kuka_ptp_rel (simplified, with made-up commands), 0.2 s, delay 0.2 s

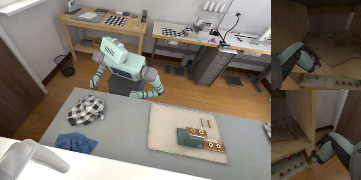R joints -18 16 -2 132 13 -38 77, 390 -252 506, 42 51 -75, 77 -64 0, 10, tips 15 23 90, 15 56 92, 5 36 62. L joints 2 27 -42 139 -18 -77 131, 389 111 546, 43 -52 -74, -77 -64 1, 0, tips 15 -32 91, 16 -43 92, 5 -38 53. Torso joints 31. Base. Camera 895 350 1558, -62 -18 -76, -37 92 9

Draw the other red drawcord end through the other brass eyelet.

R: GRIP(9.7)
SET_base({forward 0.1, left 28.8, turn_left -0.83})
